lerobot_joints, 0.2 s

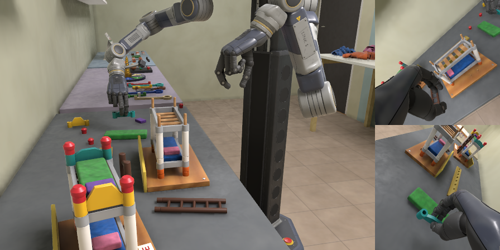R joints 87 77 -115 97 108 -45 -64, 386 -300 82, 0 0 -100, 50 87 0, 3, tips 15 39 124, 23 57 125, 6 56 125, -10 40 59, -21 40 54. L joints 57 33 -37 130 57 -115 -12, 364 218 262, 0 0 -100, -81 59 0, 25, tips 15 -27 124, 23 -67 126, 7 -67 125, -10 -40 66, -21 -39 59. Torso joints 580. Base. Camera 1021 748 426, -64 -70 -32, -73 68 -1
{"right_j1.pos": 86.8, "right_j2.pos": 76.6, "right_j3.pos": -115.1, "right_j4.pos": 97.2, "right_j5.pos": 107.8, "right_j6.pos": -44.6, "right_j7.pos": -63.7, "right_grip.pos": 3, "right_thumb_x.pos": 14.9, "right_thumb_y.pos": 38.7, "right_thumb_z.pos": 123.9, "right_index_x.pos": 22.8, "right_index_y.pos": 56.6, "right_index_z.pos": 125.2, "right_middle_x.pos": 5.8, "right_middle_y.pos": 56.2, "right_middle_z.pos": 124.9, "right_ring_x.pos": -9.5, "right_ring_y.pos": 39.9, "right_ring_z.pos": 59.3, "right_little_x.pos": -21.2, "right_little_y.pos": 40.0, "right_little_z.pos": 53.8, "left_j1.pos": 56.8, "left_j2.pos": 33.3, "left_j3.pos": -37.0, "left_j4.pos": 130.0, "left_j5.pos": 56.8, "left_j6.pos": -115.0, "left_j7.pos": -11.8, "left_grip.pos": 26, "left_thumb_x.pos": 14.7, "left_thumb_y.pos": -27.1, "left_thumb_z.pos": 124.5, "left_index_x.pos": 23.4, "left_index_y.pos": -67.1, "left_index_z.pos": 125.7, "left_middle_x.pos": 6.7, "left_middle_y.pos": -67.2, "left_middle_z.pos": 125.0, "left_ring_x.pos": -10.1, "left_ring_y.pos": -40.3, "left_ring_z.pos": 65.9, "left_little_x.pos": -21.2, "left_little_y.pos": -39.4, "left_little_z.pos": 59.4, "t1.pos": 579.6, "forward.pos": 0.0, "left.pos": 0.0, "turn_left.pos": 0.0}

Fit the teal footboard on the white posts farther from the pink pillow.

{"right_j1.pos": 82.1, "right_j2.pos": 80.4, "right_j3.pos": -114.7, "right_j4.pos": 104.3, "right_j5.pos": 103.0, "right_j6.pos": -40.3, "right_j7.pos": -50.0, "right_grip.pos": 0, "right_thumb_x.pos": 17.7, "right_thumb_y.pos": 57.0, "right_thumb_z.pos": 116.1, "right_index_x.pos": 21.6, "right_index_y.pos": 47.7, "right_index_z.pos": 122.2, "right_middle_x.pos": 5.3, "right_middle_y.pos": 46.5, "right_middle_z.pos": 120.2, "right_ring_x.pos": -9.6, "right_ring_y.pos": 39.9, "right_ring_z.pos": 57.8, "right_little_x.pos": -21.1, "right_little_y.pos": 40.8, "right_little_z.pos": 52.8, "left_j1.pos": 56.7, "left_j2.pos": 33.3, "left_j3.pos": -37.0, "left_j4.pos": 129.9, "left_j5.pos": 56.8, "left_j6.pos": -115.0, "left_j7.pos": -11.8, "left_grip.pos": 26, "left_thumb_x.pos": 14.8, "left_thumb_y.pos": -26.6, "left_thumb_z.pos": 124.5, "left_index_x.pos": 23.9, "left_index_y.pos": -67.6, "left_index_z.pos": 125.8, "left_middle_x.pos": 6.7, "left_middle_y.pos": -67.2, "left_middle_z.pos": 125.0, "left_ring_x.pos": -10.1, "left_ring_y.pos": -40.3, "left_ring_z.pos": 65.7, "left_little_x.pos": -20.9, "left_little_y.pos": -39.5, "left_little_z.pos": 59.4, "t1.pos": 579.6, "forward.pos": 0.0, "left.pos": 0.2, "turn_left.pos": 0.0}
